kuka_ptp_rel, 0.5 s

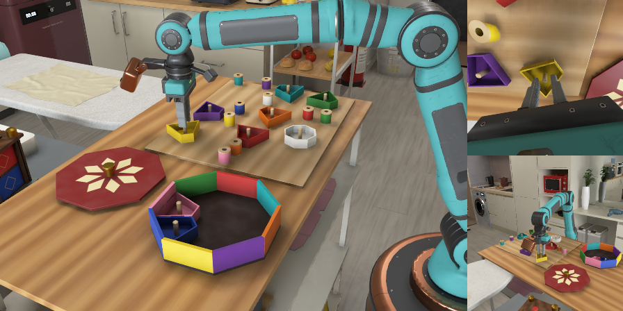R joints -14 18 78 0 84 2, 815 187 56, 0 -1 -100, -20 98 0, 23. Base. Camera 288 1107 579, 34 -79 -52, -93 -38 -2

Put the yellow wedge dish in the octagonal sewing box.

PTP_REL {A1 0.07, A2 -0.03, A3 0.92, A4 0.00, A5 -0.88, A6 -0.07}
